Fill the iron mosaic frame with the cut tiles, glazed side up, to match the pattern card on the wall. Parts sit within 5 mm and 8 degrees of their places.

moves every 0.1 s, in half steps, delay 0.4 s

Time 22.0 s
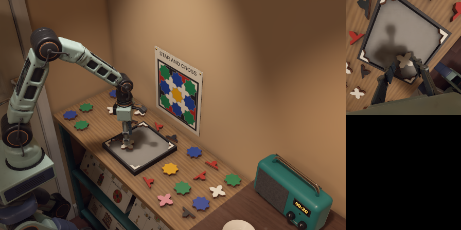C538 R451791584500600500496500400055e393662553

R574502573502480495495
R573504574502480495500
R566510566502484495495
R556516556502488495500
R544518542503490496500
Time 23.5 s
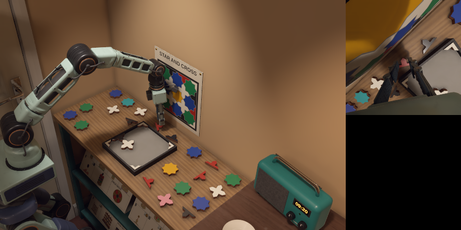C538 R485796618507600501525500403033e417686570

R497528499
R499526498
R500522500
R500514500
hold
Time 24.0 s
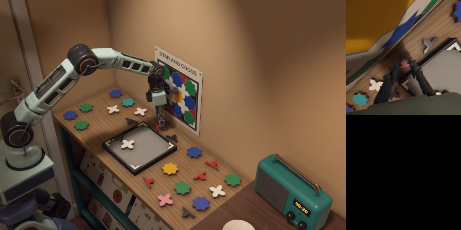C538 R485800618507600501525500403033e418688571

R500500500500500500477
hold
hold
hold
hold
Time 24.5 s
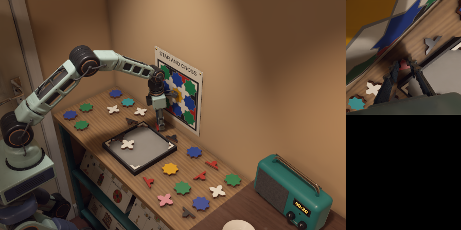C538 R485803618507600501525500403033e418689571

hold
hold
R500488500
R500474500
R500462500
R500458500
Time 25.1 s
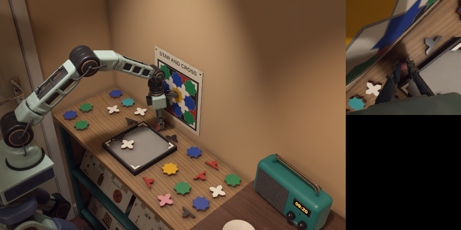C538 R485803618507600501525500403019e419689571

R495462498500504500500
R491466496500508500500
R482474492500518500500
R473482488501528502500
R460492481499542503500
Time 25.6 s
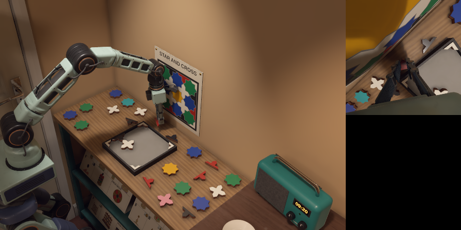C538 R485794618507600502524500403019e416685570

R451498477498554501500
R441500475498562501500
R436500471500568500500
R438502470501568502500
R440504474499564503500
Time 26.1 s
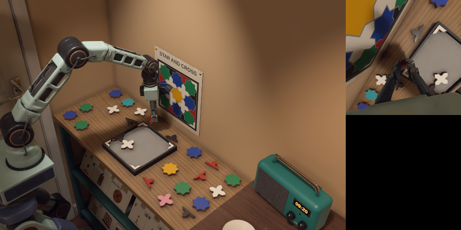C538 R477789615507600500497500400019e410679569

R448510476499554503500
R457516480498542501500
R469518485498528501500
R480518493498516501500
R491514496500508500500
